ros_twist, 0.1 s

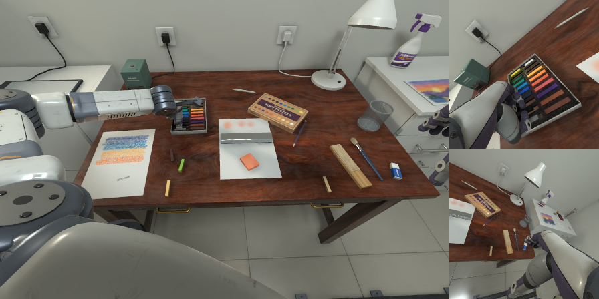R 449 -168 1080, 0 0 -100, 100 0 0, 96, tips 15 -12 123, 21 106 124, 4 106 125, -13 107 122, -28 104 102. L 538 467 773, 0 0 -100, -82 -57 0, 0, tips 17 -35 106, 19 -55 108, 6 -44 66, -10 -41 60, -22 -41 54. Base. Camera 117 36 1325, 55 30 -78, 47 -88 0

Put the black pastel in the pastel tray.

right_twist: {linear: {x: 0.000, y: 0.000, z: 0.000}, angular: {x: 0.00, y: 0.00, z: 0.00}}
right_gripper: {position: 0.096}
right_thumb: {thumb_x: 0.000, thumb_y: 0.000, thumb_z: 0.000}
right_index: {index_x: 0.000, index_y: 0.000, index_z: 0.000}
right_middle: {middle_x: 0.000, middle_y: 0.000, middle_z: 0.000}
right_ring: {ring_x: 0.000, ring_y: 0.000, ring_z: 0.000}
right_little: {little_x: 0.000, little_y: 0.000, little_z: 0.000}
left_twist: {linear: {x: 0.009, y: -0.004, z: -0.028}, angular: {x: 0.02, y: -0.04, z: -0.13}}
left_gripper: {position: 0.000}
left_thumb: {thumb_x: 0.000, thumb_y: 0.000, thumb_z: 0.000}
left_index: {index_x: 0.000, index_y: 0.000, index_z: 0.000}
left_middle: {middle_x: 0.000, middle_y: 0.000, middle_z: 0.000}
left_ring: {ring_x: 0.000, ring_y: 0.000, ring_z: 0.000}
left_little: {little_x: 0.000, little_y: 0.000, little_z: 0.000}
cmd_vel: {linear: {x: 0.000, y: 0.000}, angular: {z: 0.00}}
